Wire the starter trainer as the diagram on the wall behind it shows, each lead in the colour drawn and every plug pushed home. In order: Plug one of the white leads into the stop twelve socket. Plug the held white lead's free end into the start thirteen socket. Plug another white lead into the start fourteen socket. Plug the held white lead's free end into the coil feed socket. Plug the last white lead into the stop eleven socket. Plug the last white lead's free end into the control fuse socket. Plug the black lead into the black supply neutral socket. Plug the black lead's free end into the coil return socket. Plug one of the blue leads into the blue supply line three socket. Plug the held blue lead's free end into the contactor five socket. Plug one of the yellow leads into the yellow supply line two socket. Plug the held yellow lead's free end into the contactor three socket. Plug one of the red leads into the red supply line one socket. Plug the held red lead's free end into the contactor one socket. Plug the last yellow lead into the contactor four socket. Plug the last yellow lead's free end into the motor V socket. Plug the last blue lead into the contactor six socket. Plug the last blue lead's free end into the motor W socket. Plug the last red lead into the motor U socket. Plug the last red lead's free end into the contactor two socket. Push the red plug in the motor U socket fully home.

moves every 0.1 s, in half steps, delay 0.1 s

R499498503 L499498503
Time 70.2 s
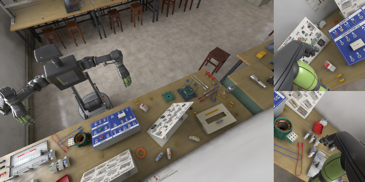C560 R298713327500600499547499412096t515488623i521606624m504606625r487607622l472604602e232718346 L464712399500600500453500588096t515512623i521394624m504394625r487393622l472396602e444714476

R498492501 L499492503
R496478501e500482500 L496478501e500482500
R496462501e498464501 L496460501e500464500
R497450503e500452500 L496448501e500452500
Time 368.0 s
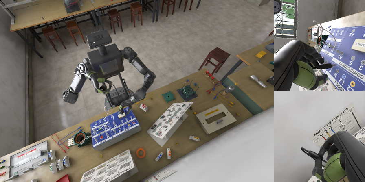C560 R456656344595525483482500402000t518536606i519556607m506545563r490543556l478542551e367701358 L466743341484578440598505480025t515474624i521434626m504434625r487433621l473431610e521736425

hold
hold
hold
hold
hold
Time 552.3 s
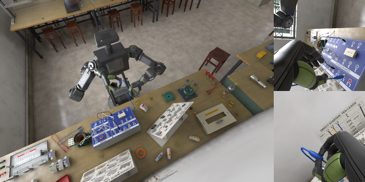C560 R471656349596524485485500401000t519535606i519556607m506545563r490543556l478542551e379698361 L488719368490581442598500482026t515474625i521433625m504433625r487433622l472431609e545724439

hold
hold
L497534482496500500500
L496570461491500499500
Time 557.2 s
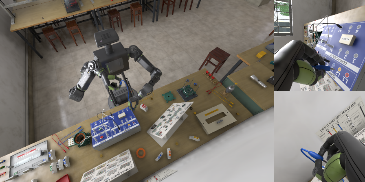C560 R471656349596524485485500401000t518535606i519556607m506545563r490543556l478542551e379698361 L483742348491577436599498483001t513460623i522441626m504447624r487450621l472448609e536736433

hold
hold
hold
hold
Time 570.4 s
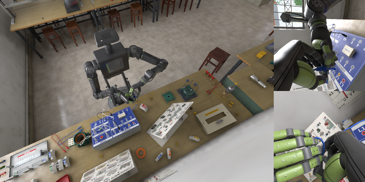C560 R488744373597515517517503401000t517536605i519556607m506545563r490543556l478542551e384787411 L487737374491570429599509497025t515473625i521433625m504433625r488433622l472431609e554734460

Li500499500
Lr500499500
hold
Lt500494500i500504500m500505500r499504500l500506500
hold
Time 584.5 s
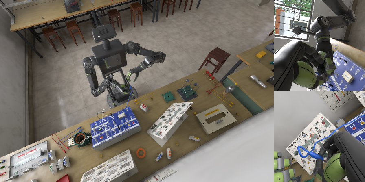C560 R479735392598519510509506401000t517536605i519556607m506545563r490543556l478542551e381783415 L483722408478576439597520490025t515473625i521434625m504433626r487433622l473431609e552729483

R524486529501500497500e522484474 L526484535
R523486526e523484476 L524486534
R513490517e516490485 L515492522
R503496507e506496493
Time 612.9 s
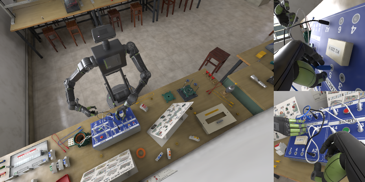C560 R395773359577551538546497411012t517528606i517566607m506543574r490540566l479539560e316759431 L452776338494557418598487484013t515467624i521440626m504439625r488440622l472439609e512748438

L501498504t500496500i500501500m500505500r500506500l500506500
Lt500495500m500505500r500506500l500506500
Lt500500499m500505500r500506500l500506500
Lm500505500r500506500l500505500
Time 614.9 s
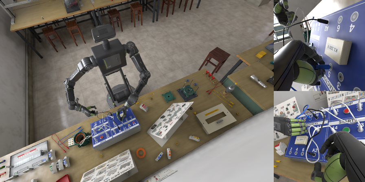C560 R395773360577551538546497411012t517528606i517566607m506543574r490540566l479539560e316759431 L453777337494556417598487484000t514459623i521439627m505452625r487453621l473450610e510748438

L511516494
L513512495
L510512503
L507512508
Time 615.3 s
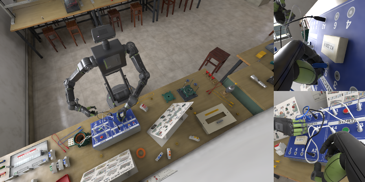C560 R395773359577551538546497411012t517528606i517566607m506543574r490540566l479539560e316759431 L453779335494556417598487484000t515456622i520442626m505452625r487453621l473450610e509749437

L507512508
L509510507
L504500511
L502490516
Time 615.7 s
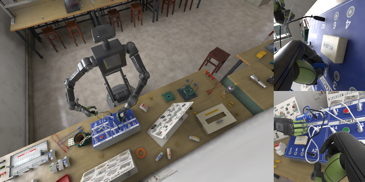C560 R395773359577551538546497411012t517528606i517566607m506543574r490540566l479539560e316758431 L453779335494556417598487485000t514456622i520442626m505452625r487453621l473450610e510749438

L500490517
hold
hold
hold
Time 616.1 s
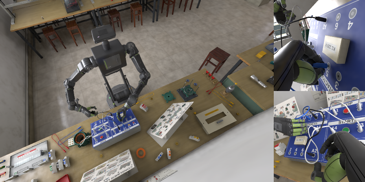C560 R395773359577551538546497411012t517528606i517566607m506543574r490540566l479539560e316758431 L453778335495556417598487485000t515457622i520443626m505452625r487453621l473450610e511749438

L503498507
L503498503i500514495
Lt502492497i500509497m500499499r500495501l498496500
L504498505t500506501i501498499m499491501r499486501l498489500
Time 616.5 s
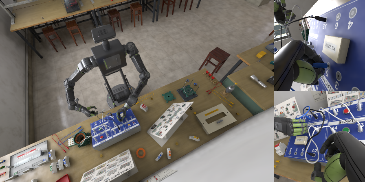C560 R395773360577551538546497411012t517528606i517566607m506543574r490540566l479539560e316758431 L453778335495556417598487485000t515456622i520443626m505452625r487453621l473450610e510748438

Lt500516502i501491499m499483501r500483500l499485500
Lt500517502i501491499r501488500l501484500
Li500492499m500489500r501491500l501491500
Lt500505500i500496500l501495500
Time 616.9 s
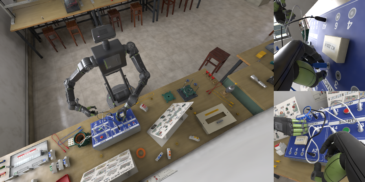C560 R395773360577551538546497411012t517528606i517566607m506543574r490540566l479539560e316759431 L453778336495556418598487485021t515471624i521434625m504437626r488436622l472434610e510748438

Lt500501500i500499500
L499496503i500501501
L498490511
L498484518498502501500i500501500
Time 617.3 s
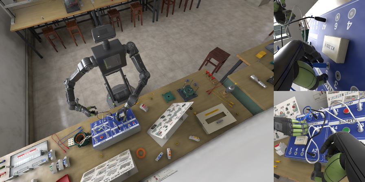C560 R395773359577551538546497411012t517528606i517566607m506543574r490540566l479539560e316759431 L453778336495556418598487485026t515474624i521432626m504433625r488432622l473431610e511748438

L499488515
L501494508500500500500
hold
hold
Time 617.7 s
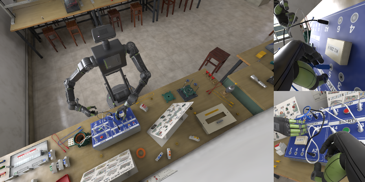C560 R395773360577551538546497411012t517528606i517566607m506543574r490540566l479539560e316759431 L453776338494556417598487484025t515473624i521433625m504433625r488432622l473431610e512748439

L498496505
L497494508
L498496507
L500496504
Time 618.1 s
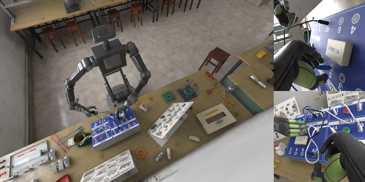C560 R395773359577551538546497411012t517528606i517566607m506543574r490540566l479539560e316759431 L452776338495556417598487484025t515473624i521433625m504433625r488432622l473431610e512748439

hold
hold
Lt500495500i500505500m500505500r500506500l500506500
hold
Lt500495500i500505500m500506500r500506499l500506500
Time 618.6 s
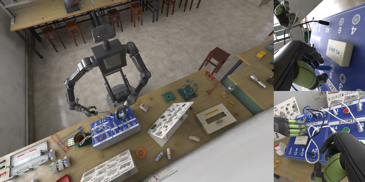C560 R395773359577551538546497411012t517528606i517566607m506543574r490540566l479539560e316759431 L452776338495556417598487484018t515470624i521437625m504437626r488437622l473435610e512748439

Lt500496500i500505500m500506500r500506499l500506500
Lt500496500i500505500m500506500r500506500l500506500
Lt500496500i500505500m500506500l500506500
L501498504t500496500i500506500m500506500r500505500l500506499
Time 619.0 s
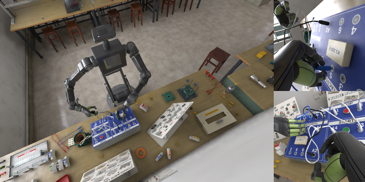C560 R395773359577551538546497411012t517528606i517566607m506543574r490540566l479539560e316759431 L452775338494556417598487484008t515466624i521442626m504444626r488443622l473442610e512748439

Lt499500500i500501500m500506500r500505500l500506499
Lm500506499r500505500l500506500
Lm500506499r500505500
Lt501490498i500507498m500501499r500505500l500503500
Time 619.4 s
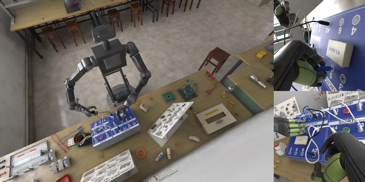C560 R395773359577551538546497411012t517528606i517566607m506543574r490540566l479539560e316759431 L452776339494556417598487484005t515466625i521442626m504451625r488449622l472449610e512748439

Lt502484495i499511497m500502498
Lt502483494i499512496
Lt502484494i499512496m501503498
Lt502485495m501502499
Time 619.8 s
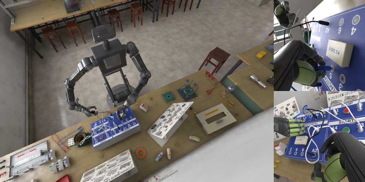C560 R395773359577551538546497411012t517528606i517566607m506543574r490540566l479539560e316759431 L452776339494556417598487484000t515462624i521442626m504451624r488453622l472451609e512748439

hold
hold
L506500498
L509504495
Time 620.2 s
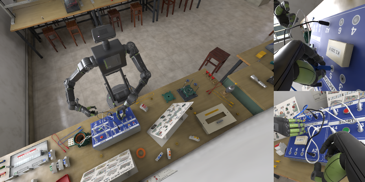C560 R395773360577551538546497411012t517528606i517566607m506543574r490540566l479539560e316759431 L452776338494556417598487484000t515462624i522442627m505451624r488453622l472451609e512748439

L508508493t502485495i499513496
L510512492t502483494i498515495m500503499
L511514494t503481492i498516494m500504498
L509514495t503480492i498518494m500505498
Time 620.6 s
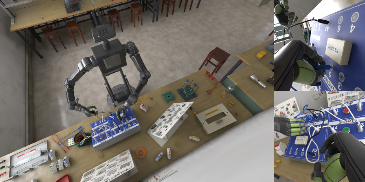C560 R395773360577551538546497411012t517528606i517566607m506543574r490540566l479539560e316759431 L453776337494556417598487484000t514460624i521441627m504451625r488453622l472451609e511749438

hold
L509512496
hold
hold
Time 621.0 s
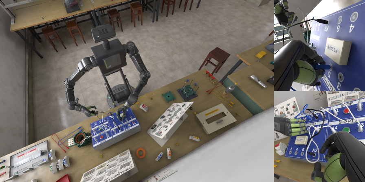C560 R395773360577551538546497411012t517528606i517566607m506543574r490540566l479539560e316759431 L453776337494556417598487484000t513459623i522440628m504451625r488453622l472451609e511749438

L509514496
L511518494
L511518494
L512520493
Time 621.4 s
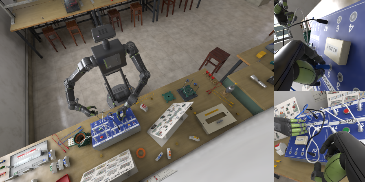C560 R395773360577551538546496411012t517528606i517566607m506543574r490540566l479539560e316759431 L453777337493555417598487484000t513459623i522440628m504451625r488453622l472451609e511749438

L514518491
L514518491
L509516495
L506518500e502498499
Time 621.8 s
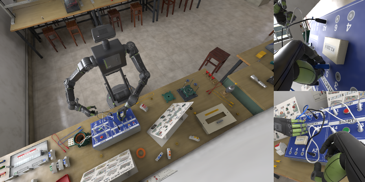C560 R395773360577551538546496411012t517528606i517566607m506543574r490540566l479539560e316759431 L453778337493556417598487484000t513458623i522440628m504451625r488453622l472451609e510749438

L503510503e504496500
L500500506
L500498506
hold
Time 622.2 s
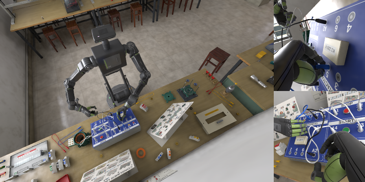C560 R395773359577551538546497411012t517528606i517566607m506543574r490540566l479539560e316758431 L453778337494556417598487484000t513459623i522440628m504451625r488453622l472451609e512748438

hold
hold
hold
Lt503489496i498513496m500500499r499495500l499496501
Lt502503499i499500498m500488501r500490500l499491501
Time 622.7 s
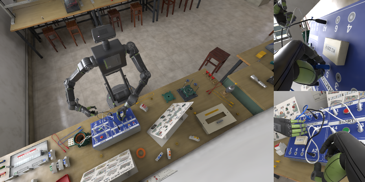C560 R395773359577551538546497411012t517528606i517566607m506543574r490540566l479539560e316758431 L453778337494556417598487484000t513459623i522440628m504451625r488453622l472451609e512748438

Lt502513501i500493498m500485500r499479502l499484500
Lt502515501i500490498r500485500l501484499
Lt501513501i499493498m500490500r500492499
Lt500505500i499498499m500495500r501498499
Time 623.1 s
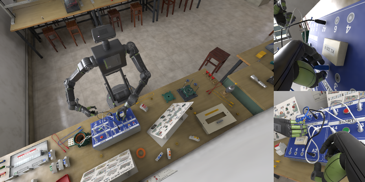C560 R395773359577551538546497411012t517528606i517566607m506543574r490540566l479539560e316758431 L453778337494556418598487484022t515471624i522433626m504437625r487434622l472434609e512748439

Li500501500
R504496500499500503500 L500494504t500499500
R524488495494500513500t500503499i500497499m500500499r500500499l500500499 L497480527r500499500
R547478489488500524500t500501500i500500501m499500500r499500500l500501500 L494464552i500501500
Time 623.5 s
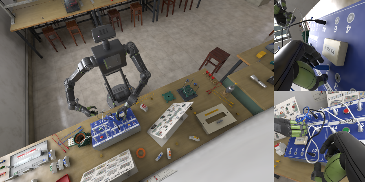C560 R396773359576553538546497411012t517528606i517566607m506543574r490540566l479539560e316757429 L453777338495556417598487484026t515474624i521432625m504433625r488433622l473431609e513748440

R561472486486498531500t500504499i500496499m500500499r500500499l500500499 L490454570501502502500
R562472483486500531500t500499500i500500501m500500501r500500501l500500501 L486450576
R558474484484502532500t500503499i501496499m500500499r500500499l500500499 L493444573505500502500
R556474485484500532500t500499501i500501501m500500501r500500501l500500501 L505436569509500501500
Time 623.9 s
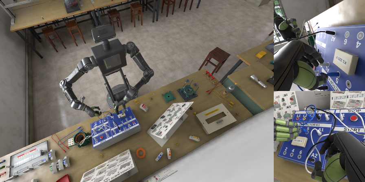C560 R408769355562571532547498412008t518530606i518564608m506543574r490540566l479539559e315745414 L451768352494556418598487484025t515474624i521433625m504433625r488433622l473431609e523746445

R558474484484500532500 L523428560511500502500
R560474484484500532500 L541424551516500503500
R562474483484502532500t500499500 L551420545519500504500
R562474483483500530500 L557418543519500504500
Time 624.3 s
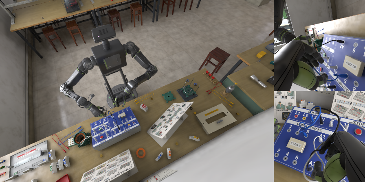C560 R419765350543587523548499412009t518530607i518565608m506543574r490540567l478539560e328746400 L456753364493564423598490484025t515474624i521433625m504433625r488433622l473431609e531738449

R560476484483500530500i500500499 L557416543519500504500
R560476484484500532500 L557416543519500504500e532444516
R561476486484500532500 L556416541519500504500
R561476486482500532500 L558416540519500504500
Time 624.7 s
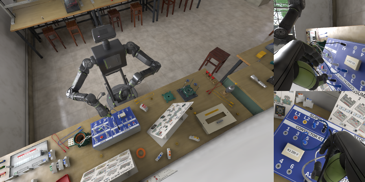C560 R431760346523597512547500412009t518530606i518565607m506543574r490540567l478539560e347746387 L468736373492573432598495483025t515474624i521433625m504433625r488433622l473431609e538727453

R560476484482500532500 L558414540519500504500
R556478485485500529500 L554420540516500503500
R535486491490500519500 L533450526511500502500
L512480510
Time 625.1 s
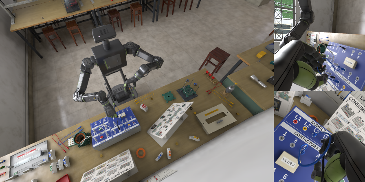C560 R443756342501600501547500412009t518530606i518565607m506543574r490540567l478539560e364741379 L479720382490580441598500483025t515474624i521433625m504433625r488433622l473431609e542719456

hold
hold
R499498503
hold
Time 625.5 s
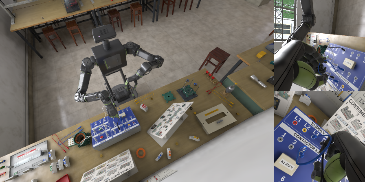C560 R443756341500600500547500412009t518530606i518565607m506543574r490540567l478539560e364741379 L480719382490581442598500483025t515474624i521433625m504433625r488433622l473431609e542718456

L499500503
hold
hold
hold
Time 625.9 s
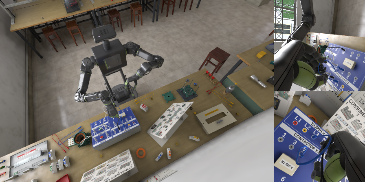C560 R443756341500600500547500412009t518530606i518565607m506543574r490540567l478539560e364741379 L480719382490581442598500483025t515474624i521433625m504433625r488433622l473431609e542719456

hold
hold
hold
R477488491
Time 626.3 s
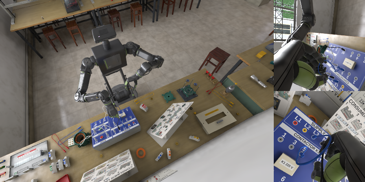C560 R443756341500600500547500412009t518530606i518565607m506543574r490540567l478539560e364741379 L480719382490581442598500483025t515474624i521433625m504433625r488433622l473431609e542719456

R458476480
R453468477
R461462483
R473452491
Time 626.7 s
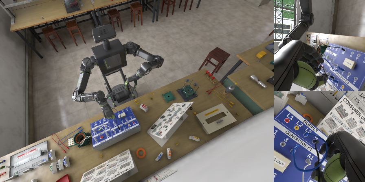C560 R435751337500600500547500412009t518530606i518565607m506543574r490540567l478539560e360739379 L480719382490581442598500483025t515474624i521433625m504433625r488433622l473431609e542719456

R485442495
R495438498
R501436502
R507434506 L501498502
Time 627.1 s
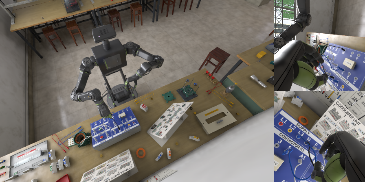C560 R433738336500600500547500412009t518530606i518565607m506543574r490540567l478539560e361732377 L480719382490581442598500483025t515474624i521433625m504433625r488433622l473431609e542719456

R512436510
R518438514
R518442514
R512462508
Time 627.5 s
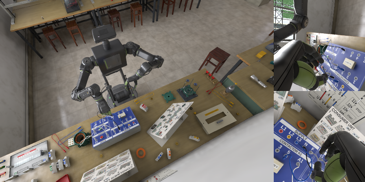C560 R436725338500600500547500412009t518530606i518565607m506543574r490540567l478539560e367724374 L480719382490581442598500483025t515474624i521433625m504433625r488433622l473431609e542719455

hold
R499498503
hold
hold
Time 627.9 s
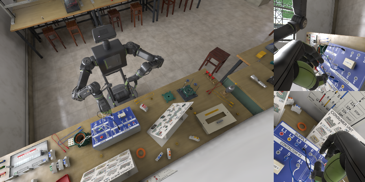C560 R436724338500600500547500412009t518530606i518565607m506543574r490540567l478539560e368723374 L480719382490581442598500483025t515474624i521433625m504433625r488433622l473431609e542719455

hold
R499498503
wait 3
B497506500
B491516499
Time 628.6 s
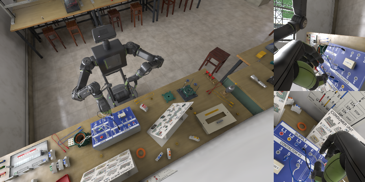C560 R436724338500600500547500412009t518530606i518565607m506543574r490540567l478539560e369723375 L480719382490581442598500483025t515474624i521433625m504433625r488433622l473431609e542719456

B485528498
B481538498
B476546498
B473552497
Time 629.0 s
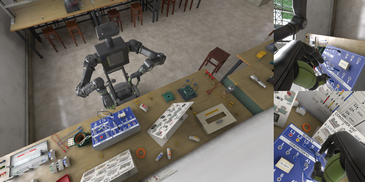C560 R446723352500600500547500412009t518530606i518565607m506543574r490540567l478539560e378723389 L490719396489581442598500482025t515474624i521433625m504433625r488433622l473431609e552719470

B471556496
B471557496
R497500499 B471556497
B473552497
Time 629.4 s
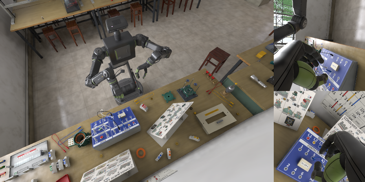C560 R461724374500600500546500411009t518530606i518565607m506543574r490540567l478539560e393723411 L505719417489581442598500481025t515474624i521433625m504433625r488433622l473431609e568719489

B476546498
B481538498
B486528498
B491516499
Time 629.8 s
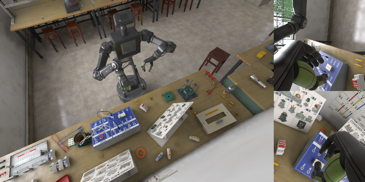C560 R473723389499600500545500411009t518530606i518565607m506543574r490540567l478539560e404723426 L517719433488581442598500480025t515474624i521433625m504433625r488433622l473431609e579719503

hold
hold
hold
hold
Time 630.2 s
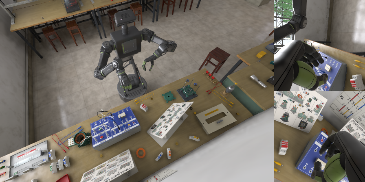C560 R472724389500600500545500411009t518530606i518565607m506543574r490540567l478539560e405723428 L516719432488581443598500480025t515474624i521433625m504433625r488433622l473431609e580719505

hold
hold
hold
hold
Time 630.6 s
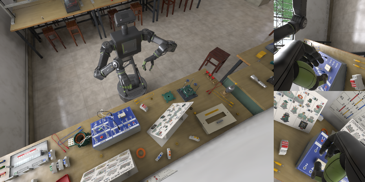C560 R473724390500600500545500411009t518530606i518565607m506543574r490540567l478539560e405723428 L517719433488581442598500480025t515474624i521433625m504433625r488433622l473431609e580719505

hold
hold
R504548509
R508598514
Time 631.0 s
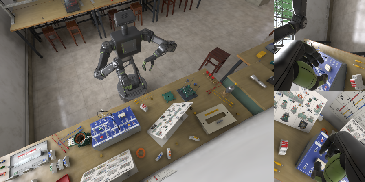C560 R473727390500600500545500411009t518530606i518565607m506543574r490540567l478539560e404726428 L517719433488581442598500480025t515474624i521433625m504433625r488433622l473431609e580719505

R508622516
R508620514
R507622512
R507620512
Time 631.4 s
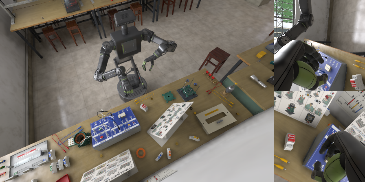C560 R474754393500600500545500411009t518530606i518565607m506543574r490540567l478539560e398741433 L517719433488581442598500480025t515474624i521433625m504433625r488433622l473431609e580719505

R506618511
R505620509e481548529
R503620507
R502620506
